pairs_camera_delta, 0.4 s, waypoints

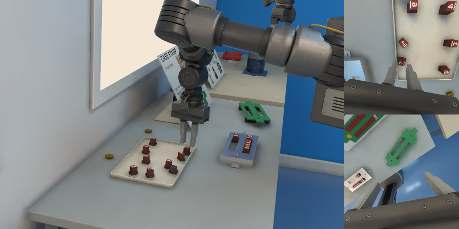R 413 -288 1710, -7 95 31, 60 -21 77, 110. L 50 82 1401, -7 95 31, -86 -21 46, 23. Camera 561, 7 -95 -31

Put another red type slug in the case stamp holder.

R: position x=+0 y=+0 z=+0 | L: position x=-2 y=+21 z=+7 rotation rx=+0.0 ry=+0.5 rz=+0.1
